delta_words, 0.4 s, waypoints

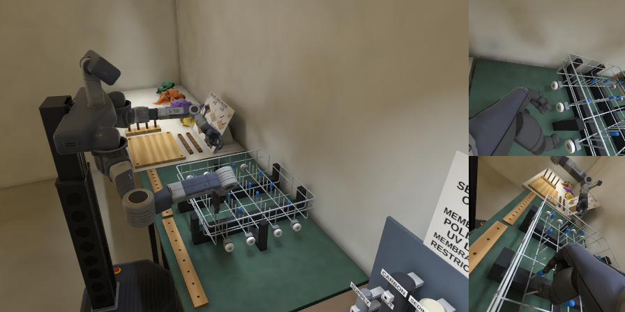R -70 821 1080, -1 100 1, -24 -1 97, 9, tips 15 29 124, 15 64 125, 6 43 74, -10 40 65, -22 39 59. L -106 816 1620, 4 47 -88, -86 -43 -27, 46, tips 14 -16 124, 23 -77 125, 6 -78 125, -10 -40 66, -22 -39 59. Base. Camera 986, 0 48 88, 100 0 0

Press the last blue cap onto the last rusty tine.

R up 70 near 10 tipright 1 open 20t500487500i500514501m501500499r500500500l500501499 L up 1 tipaway 0 open 1t500500500i500500500m500500500r500500500l500500500 B500500500
